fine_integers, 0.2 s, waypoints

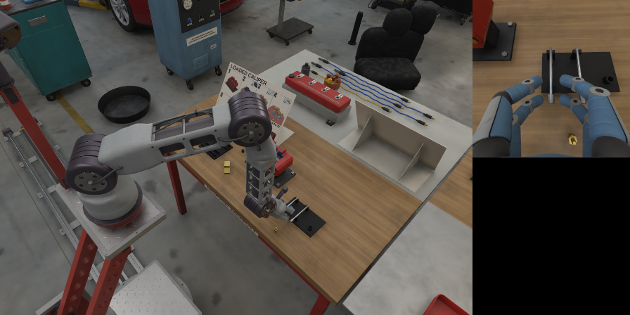R 619 -282 53, 63 -2 -78, -3 -100 0, 26, tips 18 -21 147, 18 21 147, -18 21 147, -18 -21 146. Base. Camera -18 -668 1149, 47 48 -74, 71 -70 -1
61920,-28240,5320,29558,-428,10440,2615,1842,-2078,14679,1842,2137,14666,-1842,2107,14660,-1842,-2141,14637,0,0,0

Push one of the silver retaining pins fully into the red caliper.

61931,-28247,5194,29536,-423,10450,2617,1842,-2082,14677,1842,2142,14662,-1842,2113,14656,-1842,-2134,14642,3,4,0
